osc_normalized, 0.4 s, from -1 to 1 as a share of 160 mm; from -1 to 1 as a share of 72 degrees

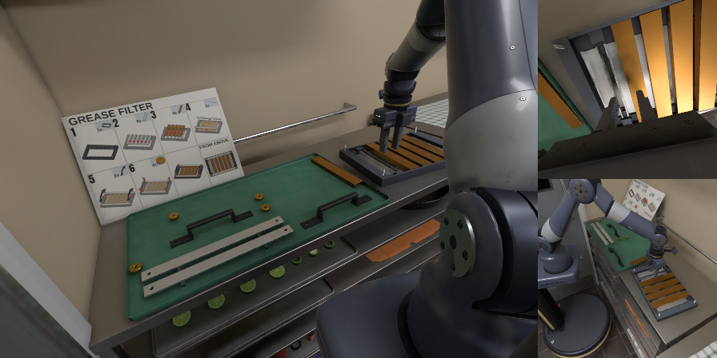R 567 -200 66, 0 0 -100, 18 -98 0, 34. Base. Camera -65 244 417, 85 -9 -52, -17 -98 -10

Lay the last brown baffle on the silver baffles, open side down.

[-0.056, 0.538, 0.050, -0.002, -0.001, 0.059, 0.82, 0.000, 0.000, 0.000]
